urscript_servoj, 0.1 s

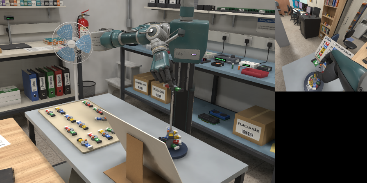R joints 86 41 -78 110 60 -68 85, 574 2 1133, 3 42 -91, 100 -6 0, 13, tips 16 27 124, 16 66 125, 6 45 63, -10 42 56, -22 41 51. Torso joints 761. Base. Camera 1581 106 1457, -92 -22 -33, -24 97 2
servoj([1.5096, 0.7134, -1.3629, 1.9283, 1.0411, -1.1953, 1.4780])
rq_move(220)
set_thumb([0.016, 0.027, 0.124])
set_index([0.016, 0.066, 0.125])
set_middle([0.006, 0.045, 0.063])
set_ring([-0.010, 0.042, 0.056])
set_little([-0.022, 0.041, 0.051])
set_torso([0.761])
set_base([0.000, 0.000, 0.0000])

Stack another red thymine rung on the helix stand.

servoj([1.5020, 0.7138, -1.3655, 1.9293, 1.0329, -1.1901, 1.4802])
rq_move(255)
set_thumb([0.016, 0.040, 0.121])
set_index([0.017, 0.054, 0.122])
set_ring([-0.010, 0.043, 0.056])
set_little([-0.021, 0.041, 0.051])
set_base([0.000, 0.000, 0.0003])
